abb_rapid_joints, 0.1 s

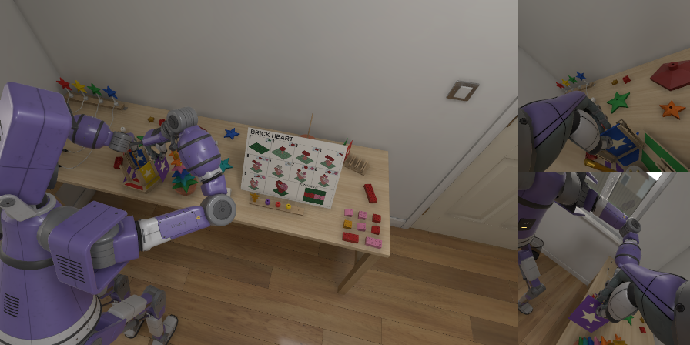R joints 91 46 -38 109 111 -94 -35, 417 -123 1103, -1 8 -100, -13 99 8, 0, tips 15 39 124, 24 52 126, 7 52 125, -10 43 55. L joints 120 26 -121 98 51 -80 125, 564 146 869, 5 5 -100, -76 -64 -7, 12, tips 15 -33 124, 23 -60 125, 7 -61 125, -10 -41 65. Torso joints 432. Base. Camera -99 -650 1909, 57 18 -80, 32 -95 2
T_ROB_R: MoveAbsJ [91.3,46.2,-38.0,108.5,110.9,-94.4,-34.9], vmax, fine, tool0;
T_ROB_R: g_MoveTo 0.0;
T_ROB_R: Set_thumb [15.1,39.0,124.4];
T_ROB_R: Set_index [24.1,52.3,125.8];
T_ROB_R: Set_middle [6.8,52.2,125.4];
T_ROB_R: Set_ring [-10.1,43.0,55.2];
T_ROB_L: MoveAbsJ [119.7,26.2,-121.3,98.1,51.0,-80.3,124.6], vmax, fine, tool0;
T_ROB_L: g_MoveTo 12.2;
T_ROB_L: Set_thumb [14.7,-33.2,124.4];
T_ROB_L: Set_index [23.5,-60.2,125.2];
T_ROB_L: Set_middle [6.7,-60.6,125.5];
T_ROB_L: Set_ring [-9.8,-40.5,65.4];
Set_torso [431.6];
Set_base [0.0,0.0,0.0];

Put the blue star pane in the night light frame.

T_ROB_R: MoveAbsJ [92.5,41.0,-40.7,106.8,107.8,-93.4,-33.7], vmax, fine, tool0;
T_ROB_R: g_MoveTo 0.4;
T_ROB_R: Set_thumb [16.2,51.0,120.3];
T_ROB_R: Set_index [23.1,47.2,124.0];
T_ROB_R: Set_middle [6.0,45.6,121.9];
T_ROB_R: Set_ring [-10.0,43.1,55.2];
T_ROB_L: MoveAbsJ [123.1,27.9,-119.1,100.7,53.7,-82.8,122.3], vmax, fine, tool0;
T_ROB_L: g_MoveTo 12.3;
T_ROB_L: Set_thumb [14.7,-33.0,124.5];
T_ROB_L: Set_middle [6.6,-61.0,125.5];
T_ROB_L: Set_ring [-9.8,-40.4,66.1];
Set_base [0.1,0.0,0.0];
